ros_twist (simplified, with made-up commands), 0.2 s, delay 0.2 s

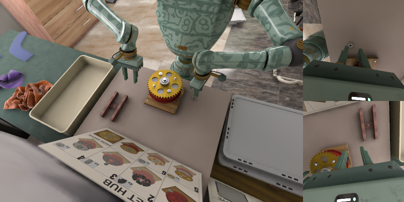R 509 -131 193, 27 0 -96, 3 -100 1, 40. L 392 174 94, 2 7 -100, 98 -20 1, 30. Base. Camera 842 193 755, -41 -28 -87, -43 90 -9

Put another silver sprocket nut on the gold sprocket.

right_twist: {linear: {x: 0.049, y: -0.228, z: -0.008}, angular: {x: 0.00, y: -0.28, z: -0.14}}
right_gripper: {position: 0.040}
left_twist: {linear: {x: -0.001, y: 0.000, z: -0.067}, angular: {x: -0.05, y: -0.02, z: 0.22}}
left_gripper: {position: 0.030}
cmd_vel: {linear: {x: 0.000, y: 0.000}, angular: {z: 0.00}}
